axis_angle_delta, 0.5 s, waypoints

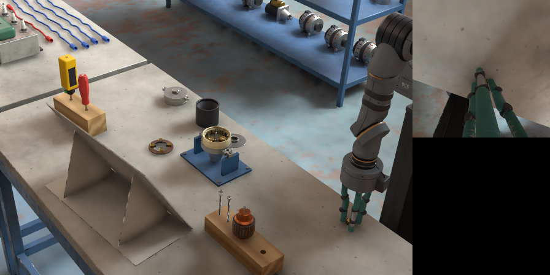R 481 108 821, 0 0 -100, 95 -31 -1, 31. Base. Camera 1571 839 1953, -51 -64 -57, -79 61 2

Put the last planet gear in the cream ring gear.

position: 0.6 -2.4 2.3; rotation: -0.06 -0.21 0.97 0.7; gripper: 2.3
